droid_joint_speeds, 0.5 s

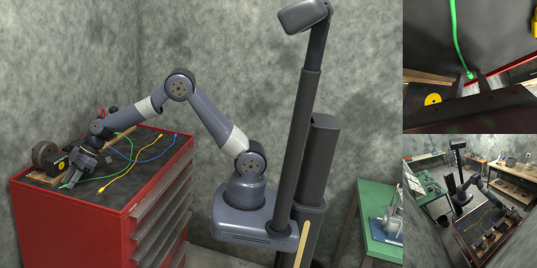R joints -4 51 69 45 41 -77, 689 147 16, 39 49 -78, -78 62 -1, 32. Torso joints 538. Base. Camera 118 1097 695, 10 -91 -41, -99 -15 8

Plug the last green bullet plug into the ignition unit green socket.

[0.00, 0.00, 0.00, 0.01, 0.00, -0.01, 1.00, 0.000, 0.000, 0.000, 0.000]
